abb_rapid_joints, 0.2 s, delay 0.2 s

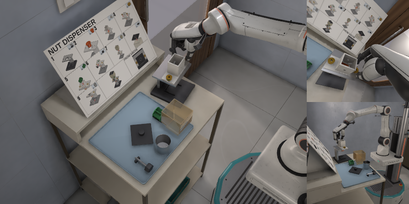R joints -3 -1 103 -16 48 -8, 636 48 162, -1 0 -100, 100 0 -1, 0, tips 4 51 177, 40 81 179, 10 63 99, -14 59 88, -31 58 79. Torso joints 325. Camera 114 838 1138, 38 -45 -81, -76 -65 0
MoveAbsJ [-3.4,-0.9,102.6,-15.8,48.4,-7.6], vmax, fine, tool0;
g_MoveTo 0.0;
Set_thumb [4.1,51.3,176.6];
Set_index [39.7,80.8,179.0];
Set_middle [9.6,63.3,99.0];
Set_ring [-13.8,58.6,88.0];
Set_little [-30.8,58.2,78.9];
Set_torso [325.2];

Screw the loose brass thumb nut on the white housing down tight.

g_MoveTo 0.3;
Set_thumb [15.4,59.3,176.4];
Set_index [32.6,71.7,176.1];
Set_middle [9.6,63.2,98.5];
Set_ring [-13.8,58.6,87.4];
Set_little [-30.5,58.2,78.9];
